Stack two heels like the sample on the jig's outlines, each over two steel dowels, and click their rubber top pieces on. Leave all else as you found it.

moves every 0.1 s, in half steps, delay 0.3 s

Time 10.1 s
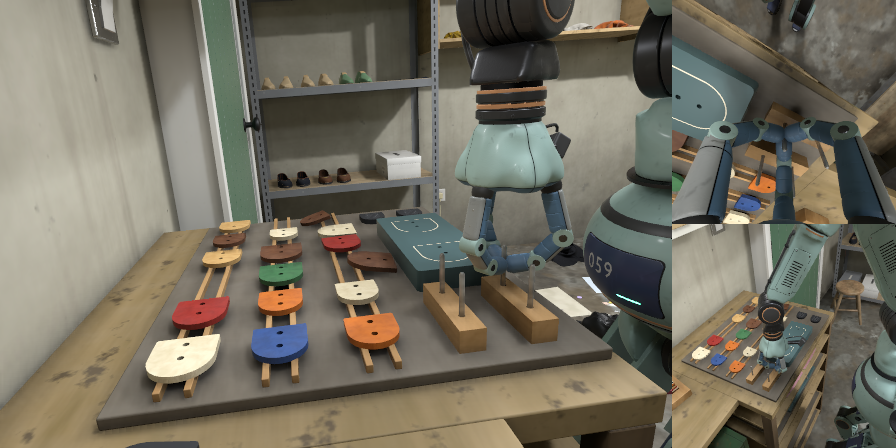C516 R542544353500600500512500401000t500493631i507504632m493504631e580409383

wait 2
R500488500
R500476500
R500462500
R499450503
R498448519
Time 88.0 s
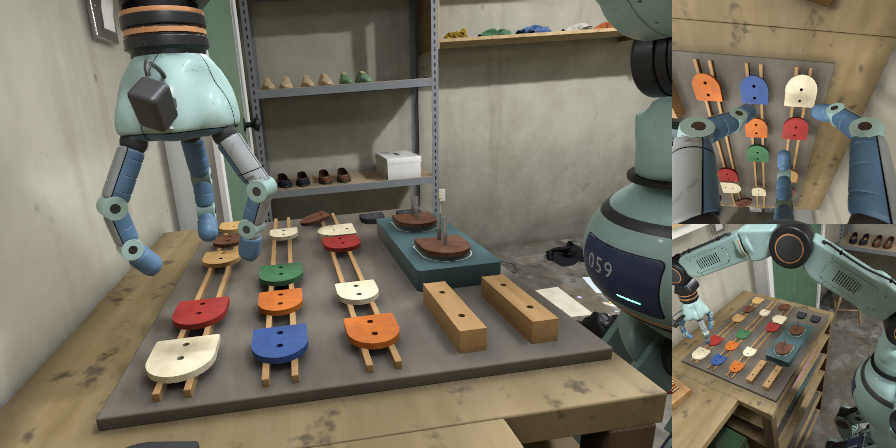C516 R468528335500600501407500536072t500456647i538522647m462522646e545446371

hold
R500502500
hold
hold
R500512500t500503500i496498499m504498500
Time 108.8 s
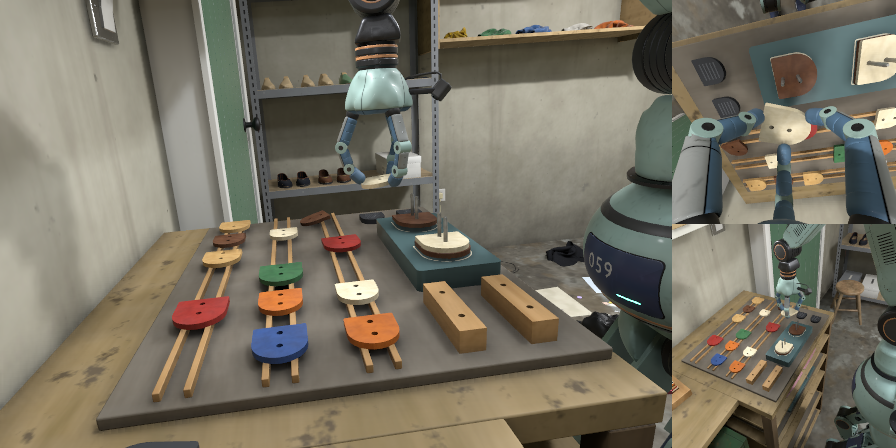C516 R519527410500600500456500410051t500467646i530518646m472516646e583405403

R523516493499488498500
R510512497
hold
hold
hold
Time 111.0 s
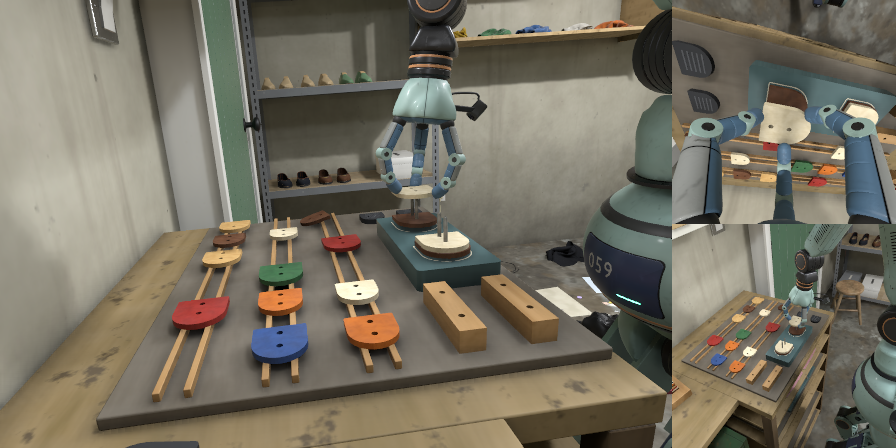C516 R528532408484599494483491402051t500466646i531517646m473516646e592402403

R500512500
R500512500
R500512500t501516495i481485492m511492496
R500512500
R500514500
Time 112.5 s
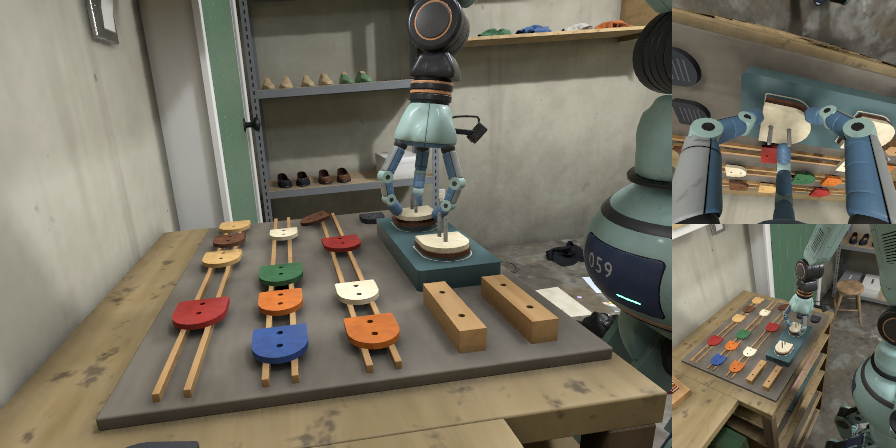C516 R529540408485599494483491402051t500466646i530517646m473515646e584405404

hold
hold
R500500500
hold
Rt501516495i482483492
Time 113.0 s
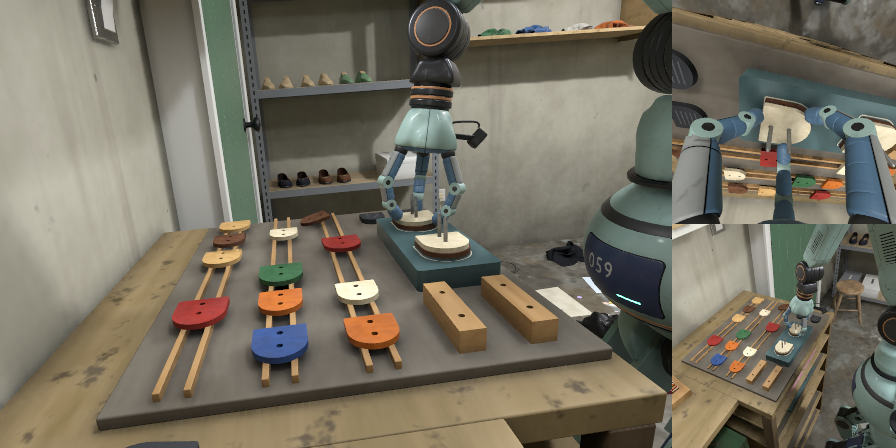C516 R529541408485599494483491402051t500466646i530517646m473515646e583405404

hold
Rt501513496i484487494m509494497
Rt500506499i493494498m504498499
Rt500499500i501500500m499500500
Rt500497500i502501500m497502500
Rt500495500i504502500m495503500
Rt500493500i507503500m491505500
Ri506504500
Ri503502500m495503500
Rt500499500
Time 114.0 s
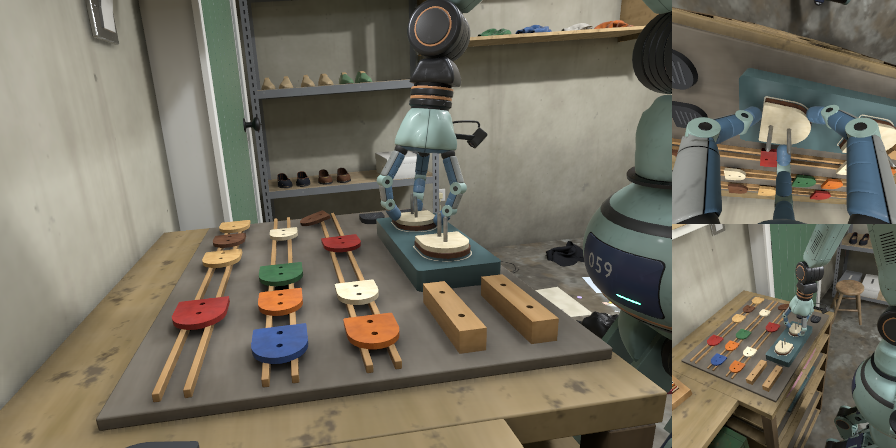C516 R529542408485599494483491402058t500462647i533519646m469517646e583405404

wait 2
R500494500
R500484500
R500464500502498499500
R498446501501496497500
R490442498503492496500
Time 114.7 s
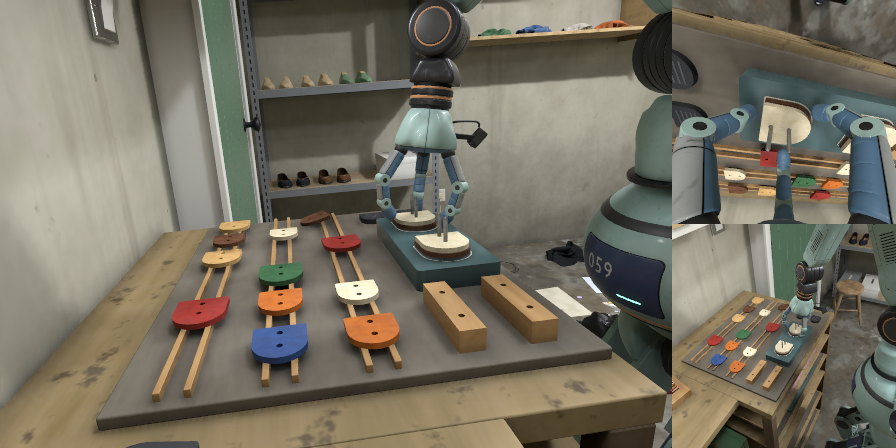C516 R529541408485599494482491402069t500457647i537522646m463521646e585404404

R480448496504486494500
R454464493505480493500
R430482489506476490500
R413494486506474488500
R408502484506474490500
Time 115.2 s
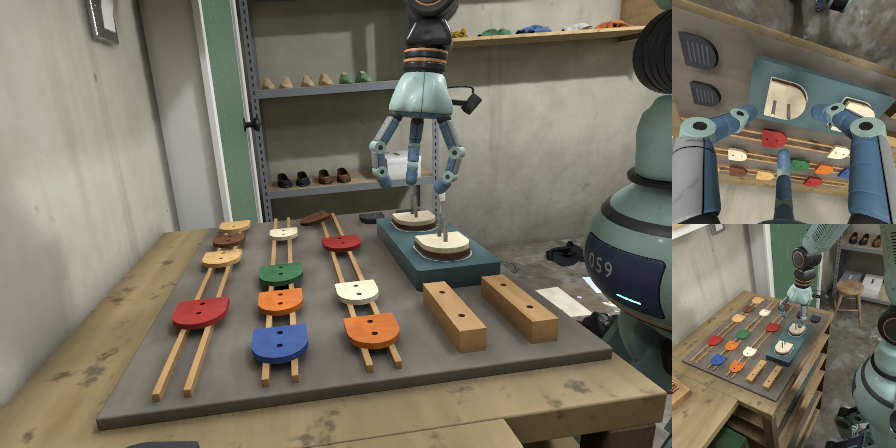C516 R526527407488599495491494401069t500457647i537522646m463521646e591402402

R420514486505476491500
R437524488504482494500
R459528493503488496500
R482524495
R496514500
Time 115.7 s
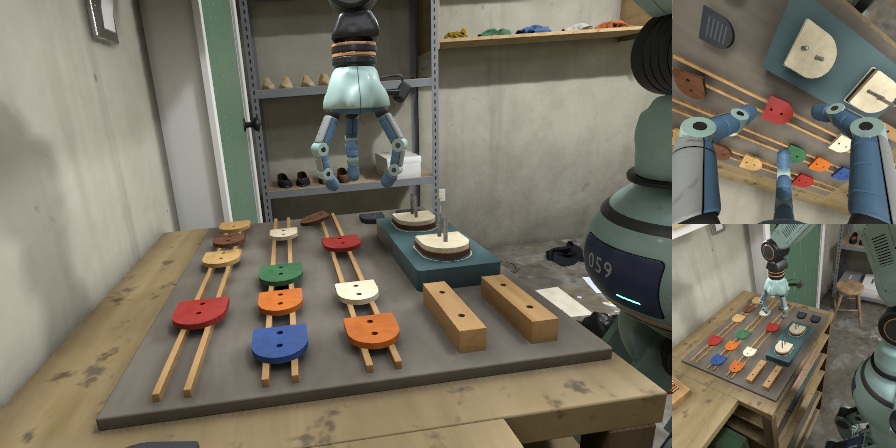C516 R504528403499600499514499401069t500457647i537522646m463521646e571412402

hold
hold
hold
R499514498t500503500i497499500m503499500
R501528497t500511498i486492497m514493497
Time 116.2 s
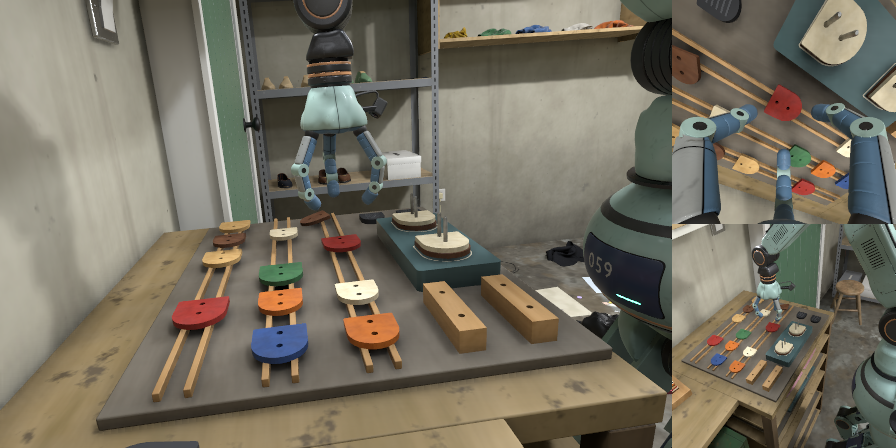C516 R500532403500600500517500402069t500457647i537522646m463521646e568414401

R499540498t500505499i494496499m506497499
R499548498t500499500i501500501m499501501
R499552498i506503502
R499550498
R500536500
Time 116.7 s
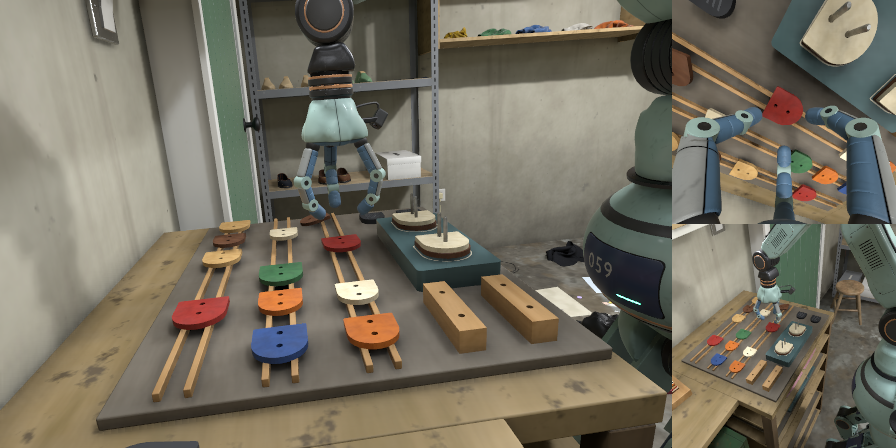C516 R500539402500600500517500402052t500465645i529517645m472517645e563417401

R500520500
R500508500
hold
hold
R500500500t500505500i495497500m505497500
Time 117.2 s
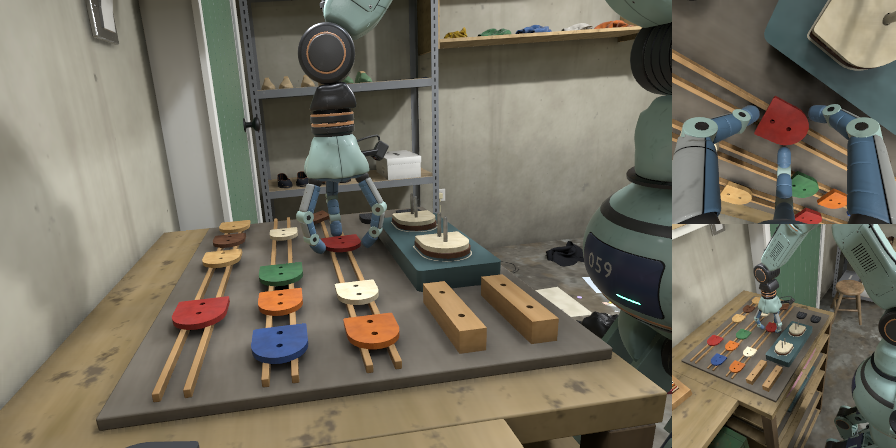C516 R500548402500600500517500402064t500460646i535520647m466520647e559421401

Rt500511500i489494500m511494500
Rt500511500m511494500
Rt500508500
Rt500504498i493496497m507495497
Rt500510496i485491494m515491493
Rt500515494i479488490m521487490
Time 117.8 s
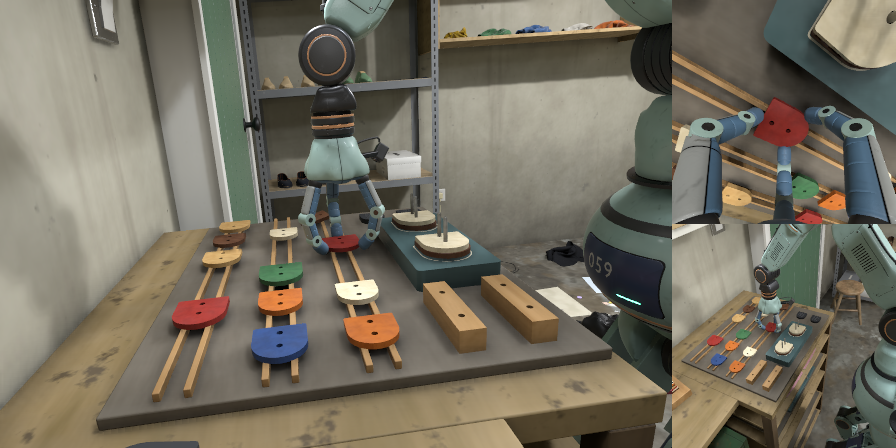C516 R500548402500600500517500402053t500466647i530517648m471517648e559421401

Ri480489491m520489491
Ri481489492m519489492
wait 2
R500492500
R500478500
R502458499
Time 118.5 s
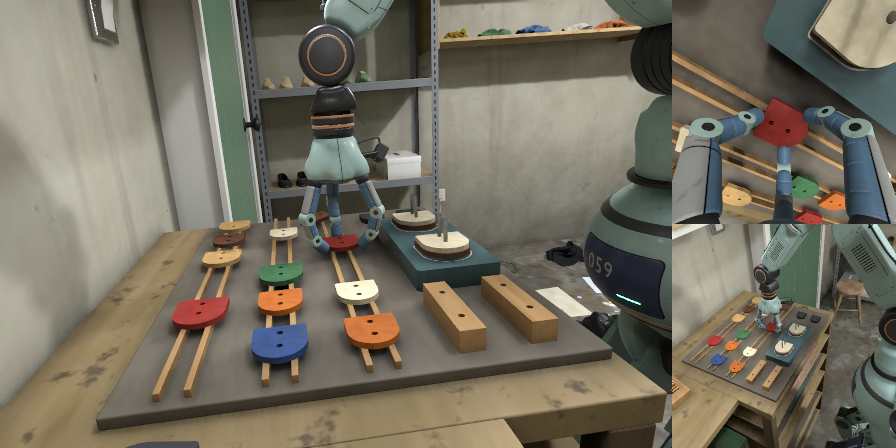C516 R500549402500600500517500402051t500466646i529516646m471516647e559421401

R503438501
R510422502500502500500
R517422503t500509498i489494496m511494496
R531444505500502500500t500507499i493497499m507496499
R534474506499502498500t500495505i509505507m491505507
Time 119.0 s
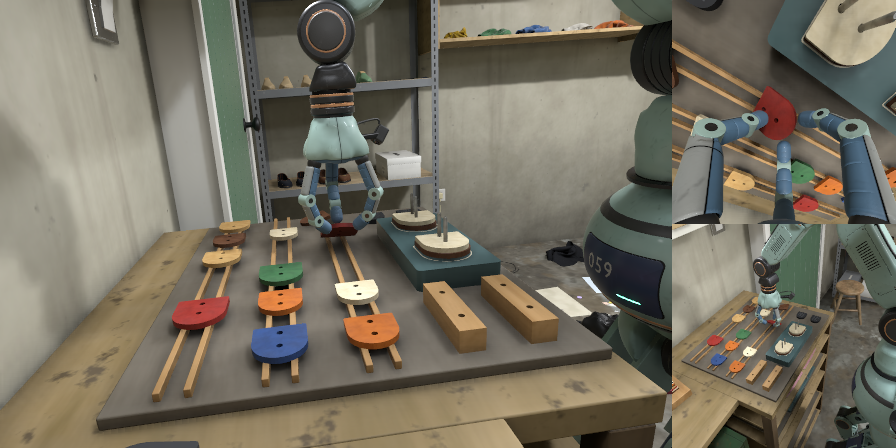C516 R500537402500600500517500401019t500479642i514508641m486508641e567415401

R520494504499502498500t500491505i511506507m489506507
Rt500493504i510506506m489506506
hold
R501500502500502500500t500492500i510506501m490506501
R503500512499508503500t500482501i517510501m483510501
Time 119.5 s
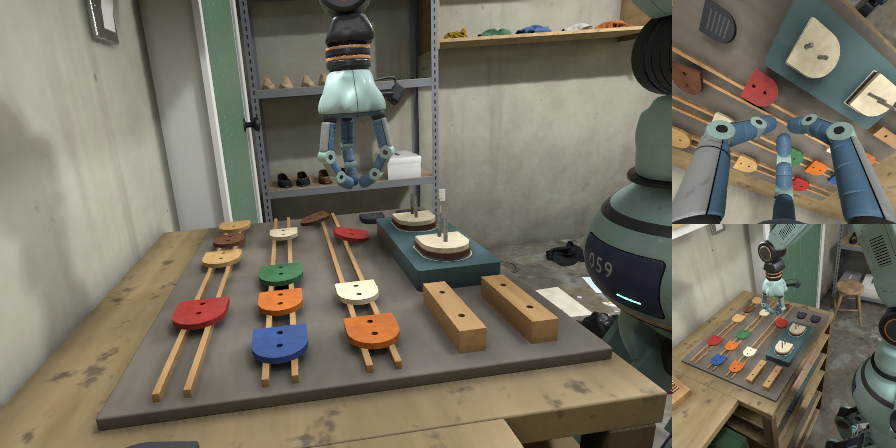C516 R506527403500600500515500401024t500477646i516509645m484509645e574410402

R503500521499518507500
R504502531498536514500t500489500
R507508537495550518500
R507516537492554520500
R504520531493548517500
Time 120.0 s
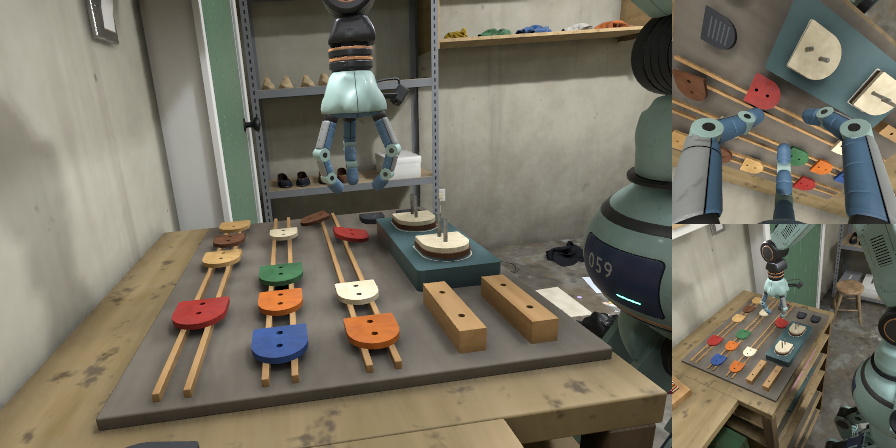C516 R507528406496600499505499400060t500461647i533519647m467519647e577408403

R502522519495534513500
R502518508497520508500
R501510502
hold
R500500500500500500500
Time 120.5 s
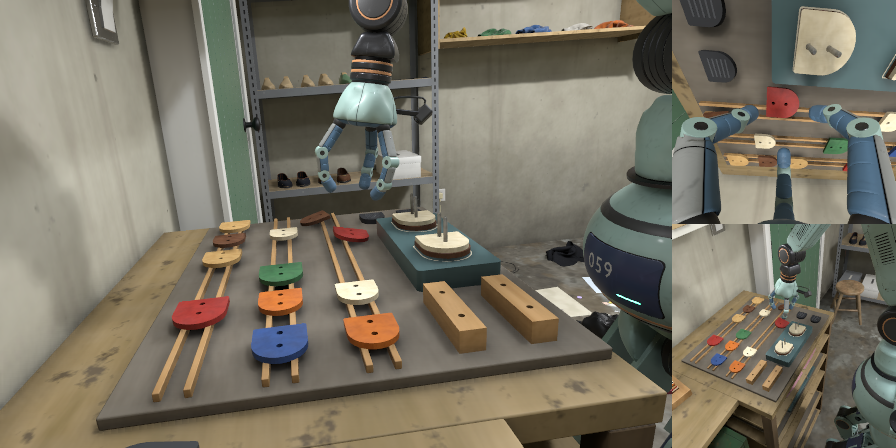C516 R507532414481598498466492406065t500459646i535520647m465520647e579407405

hold
R500504500t500501500i498499499m503499499
R499514503t500506499i491495498m509495498
R498526505t500502500i497498499m503498499
R495538504498498501500i501500500m499501500
R493546503i504502501m496502501
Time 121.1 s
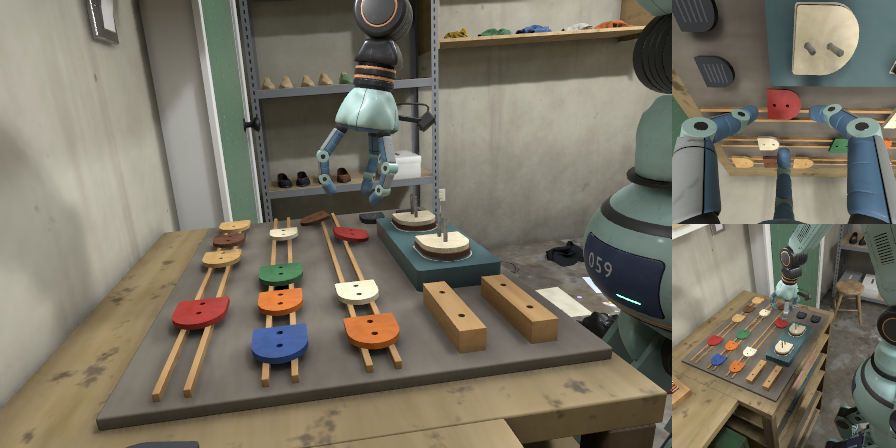C516 R507534414480598498463491408064t500459646i534520646m466520647e577408406

R490546503
R491540500
R495528498
R496518497
hold
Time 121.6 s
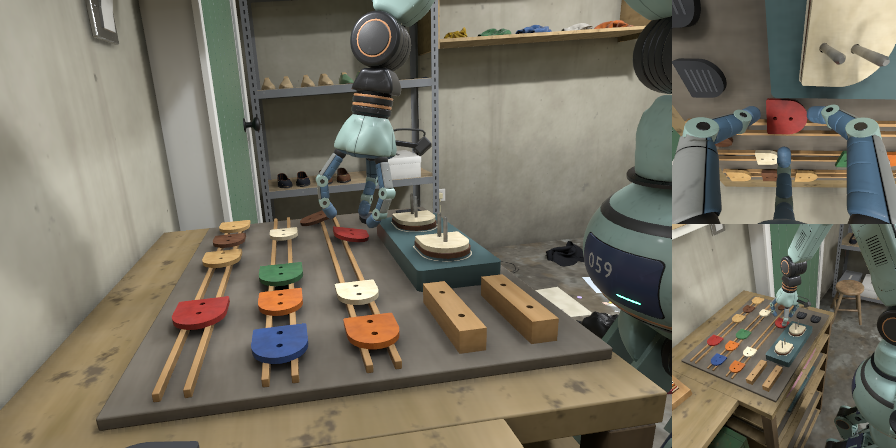C516 R505545415480598497463490407061t500461646i534519646m467519646e568414407

hold
hold
Rt500508500i493496500m507496500
Rt500512500i490494500m510494500
Rt500512500i490494500m510494500
Rt500501500i498499500m502499500
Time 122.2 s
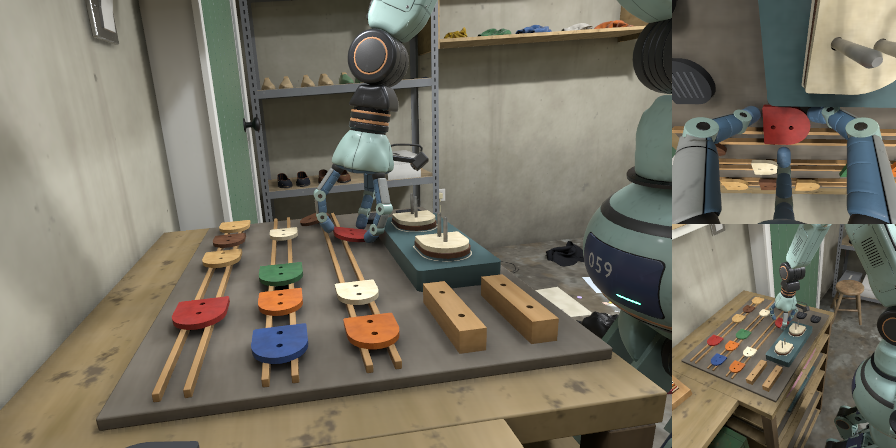C516 R505548415479598497463490407061t500461646i534519647m467519647e567415407

Rt500506498i490495497m509495497
Rt500507497i489494496m511494496
Rt500508498i488494496m511494496
Rt500509498i487493496m512493496
Rt500510497i486492495m514492495
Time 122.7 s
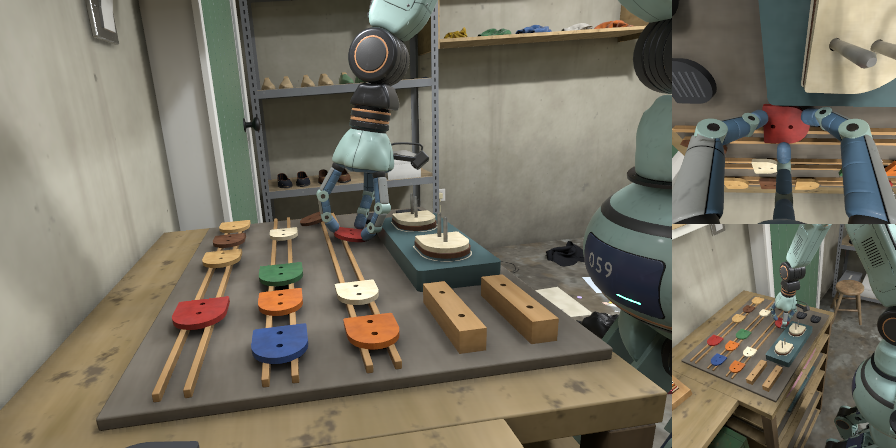C516 R505547415479598497464490407044t500471646i527515647m474515647e567415407

Rt500511497i485492495
Rt500511496i484491494m516491494
R500502500t500512495i483490493m517490493
R500494500t500513495i482490492m518490492
R500480500t500514495i481489492m519489492
R500456500499500498500t500514495i479488491m520491492
R502436499500500496500t500515494i479487490m521491491
R506420499502498490500
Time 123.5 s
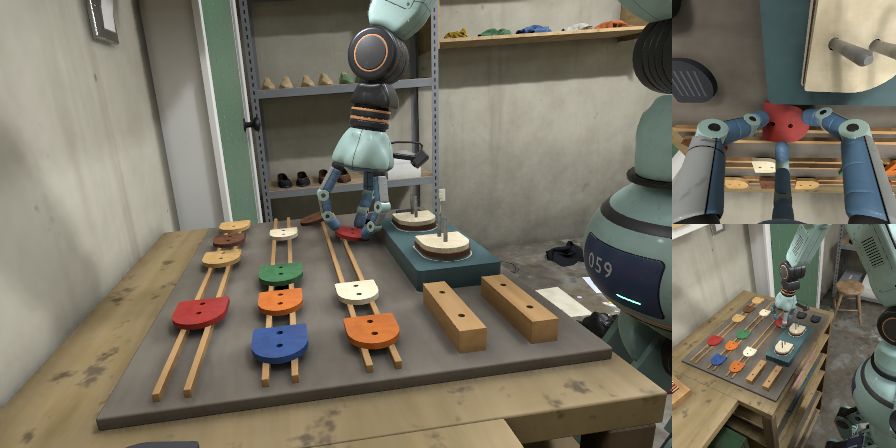C516 R505546415480598497464490407042t500472646i527516647m474512646e567414407

R513420496502498486500
R523440493503498488500
R537466489503498488500
R556486482503500488500
R569498478500498487500
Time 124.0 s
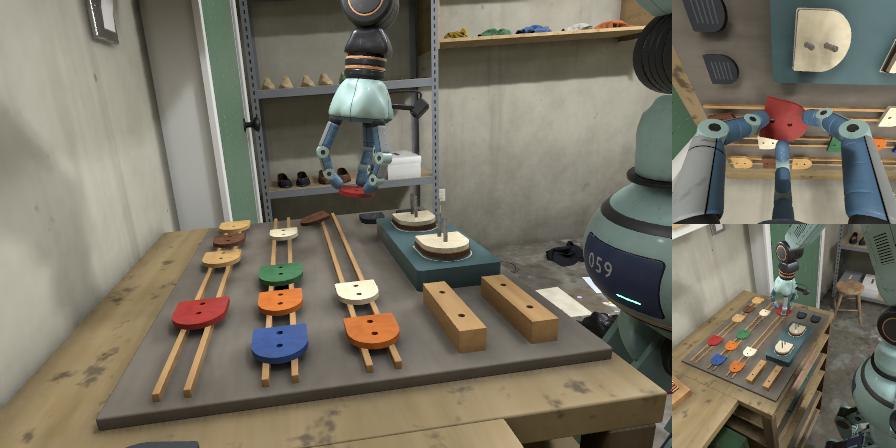C516 R508527414488599499464494407041t500472646i527517647m476511646e580407405

R575504477500498487500
R566508479501498488500
R542514486
R519516493
hold
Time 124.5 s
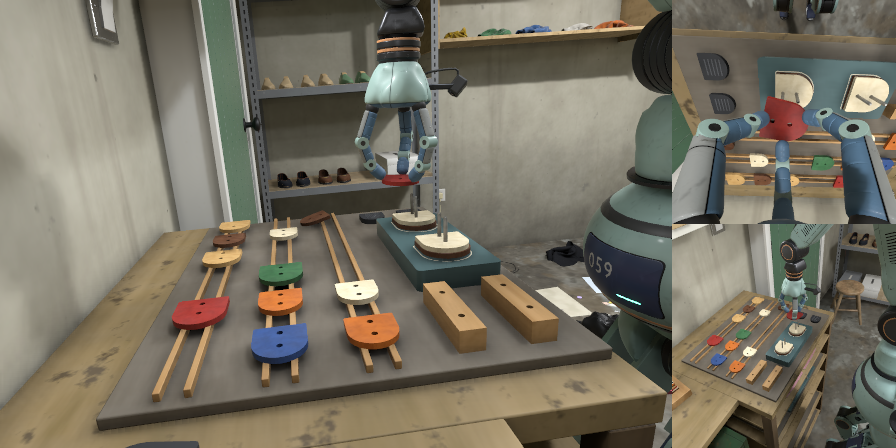C516 R526526409499600500465500406041t500472646i527517647m476511646e589403402

hold
hold
R497500499499488498500
R495500498499476498500
R495500498499472498500
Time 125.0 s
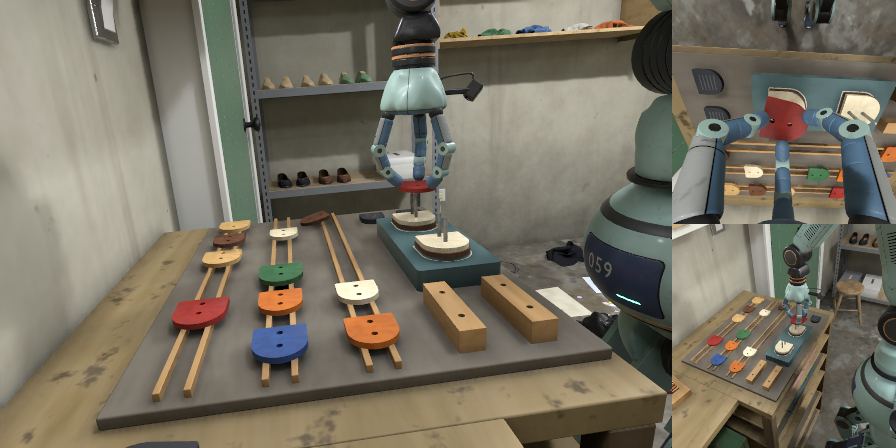C516 R528528408500600500465500406041t500472646i527517647m476511646e589403402

R495500498499474498500
R497500499500484500500
hold
hold
hold
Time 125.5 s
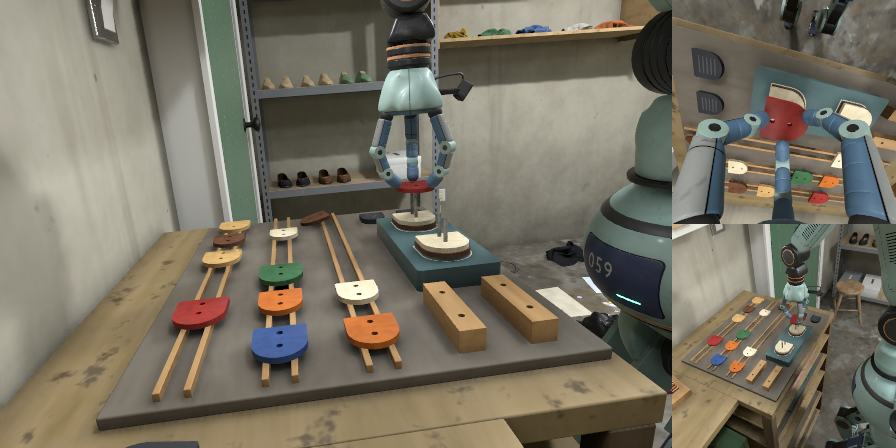C516 R527528408501600500485500401041t500472646i527517647m476511646e588403402

R500502500
R500506500498500501500
R500510500
R500512500
R500512500
R500510500
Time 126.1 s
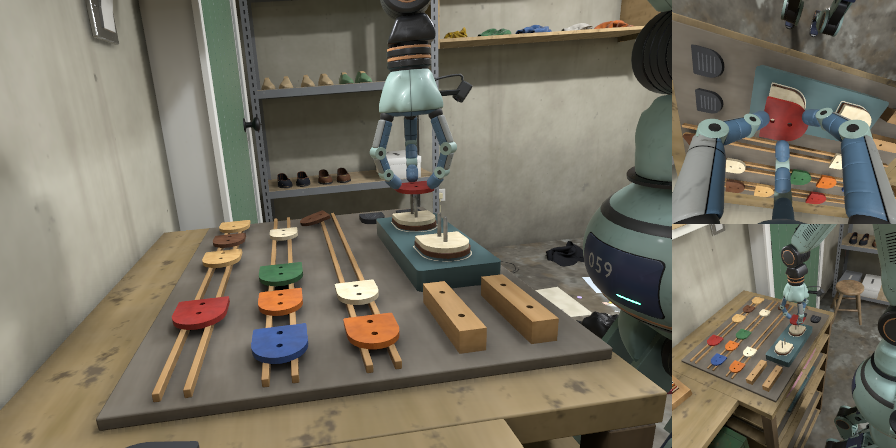C516 R527529407501600499486499401041t500472646i527517647m476511646e588403402

R500510500
R500512500
R500512500
R500512500
R500514500
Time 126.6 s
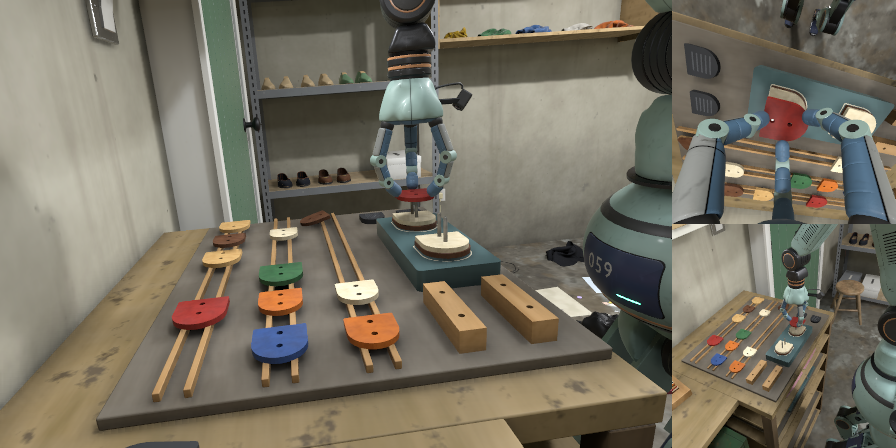C516 R527532408501600499486499401041t500472646i527517647m476511646e585404403

R500514500
R500514500
R500514500
R500512500
R500512500
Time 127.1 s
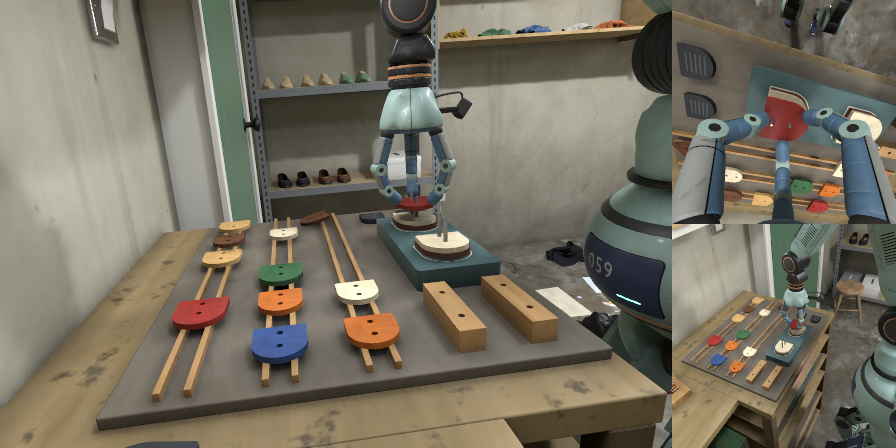C516 R527535407501600499486499401041t500472646i527517647m476512646e583405403

R500514500
R500514500
R500510500
hold
hold
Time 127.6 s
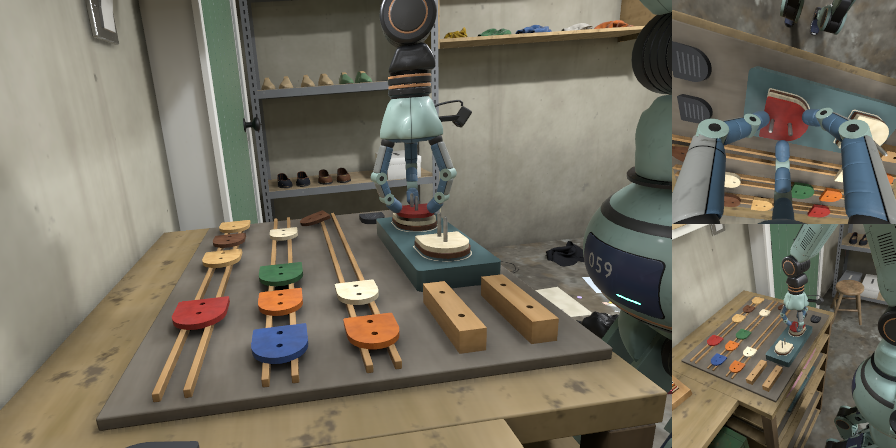C516 R527538407501600499486499401041t500472646i527517647m476512646e580407403

R500500500
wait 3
Rt500513495i480487491m517492492
Rt500504498i489493495m508498496
Rt500492500i503500499m494506500
Rt500486501i509504500m488509501
Rt500484501i511505500m486510501
Rt500491500i509505500m490506500
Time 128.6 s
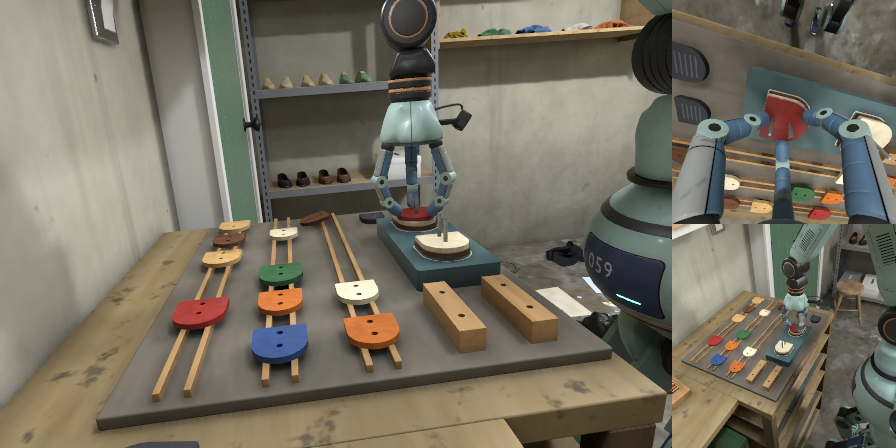C516 R527539407501600499486499401042t500472646i527516647m476512646e580407403

Rt500497500i504502500m496503500
hold
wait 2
R500496500
R500486500
R500472500
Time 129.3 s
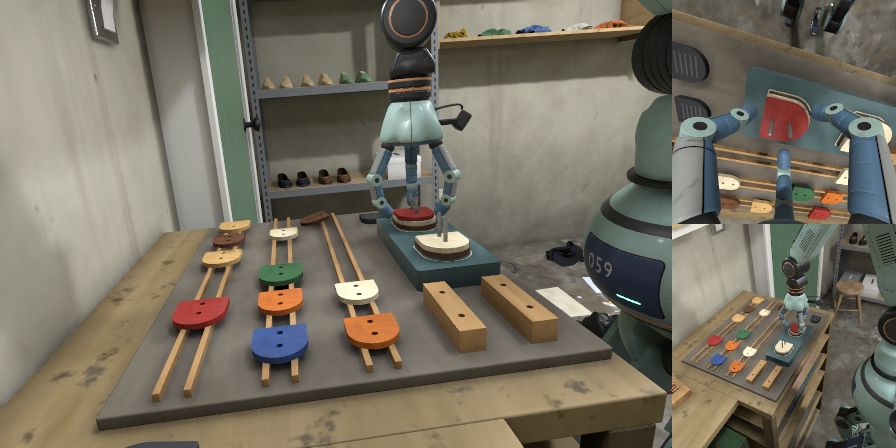C516 R527539407501600499486499401069t500458647i537521647m463521647e580407403

R499454498
R489446490500498500500
R467456474500496500500
R446474457500494500500
R430490443500492500500
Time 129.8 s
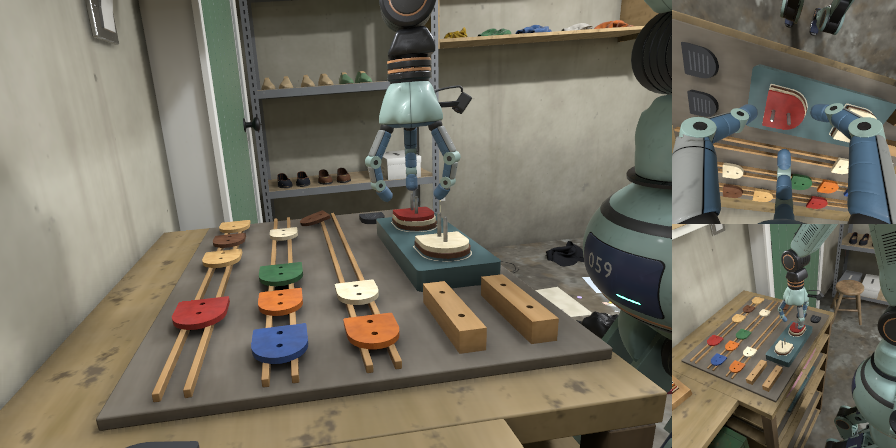C516 R526529407500600499487499401069t500458647i537521647m463521647e587404402

R422498435500492500500
R420500436500490500500
R421500438500490500500
R421500438498490501500
R420500436498490501500
